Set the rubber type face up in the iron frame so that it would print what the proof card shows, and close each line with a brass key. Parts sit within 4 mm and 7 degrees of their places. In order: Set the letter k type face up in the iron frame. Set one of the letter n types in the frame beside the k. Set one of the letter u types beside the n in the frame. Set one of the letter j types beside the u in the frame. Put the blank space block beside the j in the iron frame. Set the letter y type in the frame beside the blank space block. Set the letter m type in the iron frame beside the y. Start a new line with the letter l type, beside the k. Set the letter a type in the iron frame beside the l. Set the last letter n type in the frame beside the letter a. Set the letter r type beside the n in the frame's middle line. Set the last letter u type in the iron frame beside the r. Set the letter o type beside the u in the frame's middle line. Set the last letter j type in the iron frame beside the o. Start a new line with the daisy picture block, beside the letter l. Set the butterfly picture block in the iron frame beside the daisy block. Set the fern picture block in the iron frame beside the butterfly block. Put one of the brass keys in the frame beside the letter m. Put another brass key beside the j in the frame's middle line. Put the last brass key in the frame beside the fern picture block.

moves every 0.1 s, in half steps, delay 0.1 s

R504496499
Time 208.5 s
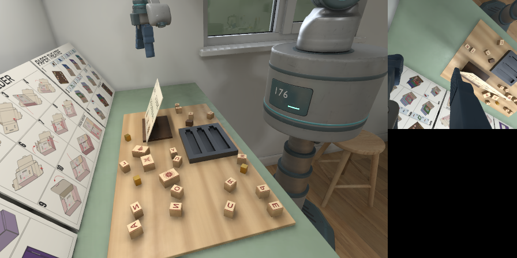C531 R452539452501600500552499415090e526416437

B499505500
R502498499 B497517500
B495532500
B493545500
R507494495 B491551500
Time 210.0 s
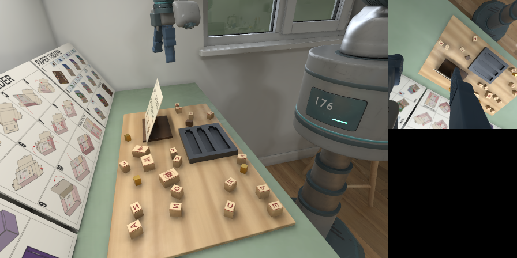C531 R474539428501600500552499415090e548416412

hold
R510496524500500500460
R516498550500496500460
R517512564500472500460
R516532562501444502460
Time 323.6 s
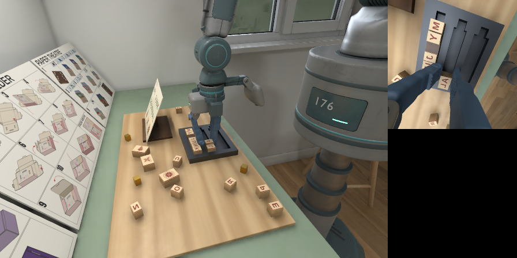C531 R505588377501600500597499523023e534433382

R504498499
R504498499500500500510
R504496500500500500505
R507496501
hold
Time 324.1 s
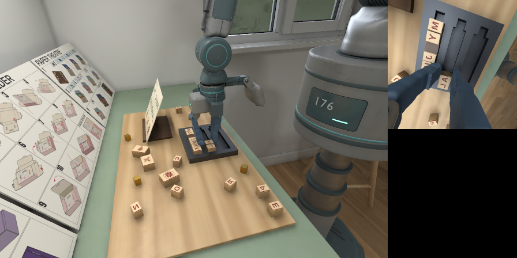C531 R505588377501600500597499523032e534432382

hold
hold
hold
hold
R504480499500506500500
R502460495500516500507
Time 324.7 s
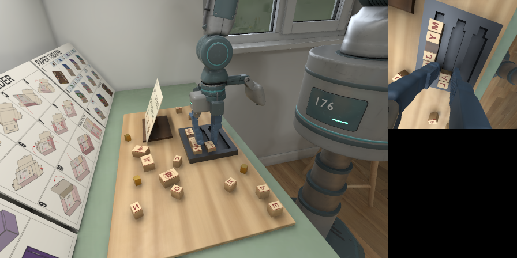C531 R506587377500600500598500521028e535431383

R491460484500546500500
R481476473499574498500
R468486463499590498500
R464490458499598498500
R465490456500600500500
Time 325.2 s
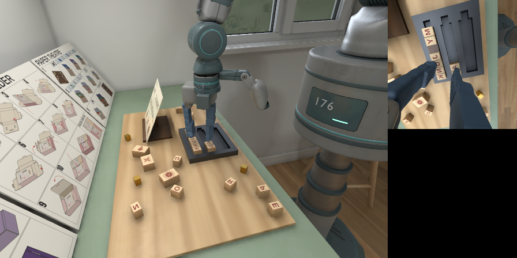C531 R499581369501600500589499455035e537429379

R463492455500600500500
R462494453498600501500
R459496452498598501500
R459496452498598501500
R459498452500600500500
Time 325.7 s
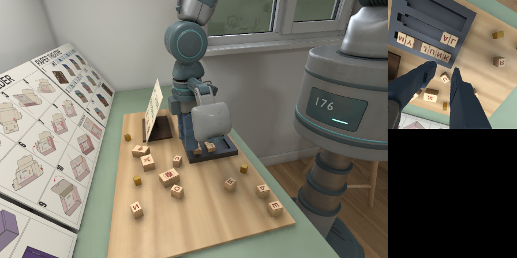C531 R488580357502600500516500401035e536434372

R458498450500600500500
R458498450499598503500
R459498452499598503500
R459498452500598500500
R457498452500598500500
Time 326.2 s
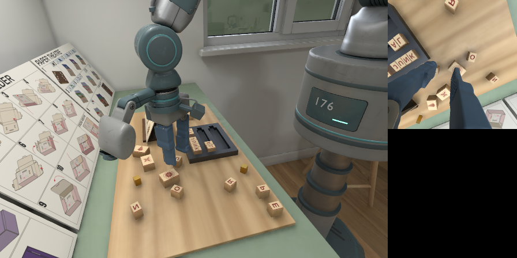C531 R476580343502600500429502429035e533442366

R459500452501600502500
R459500452499600503500
R460500454499598503500
R461500455501598502500
R463502457500598500500
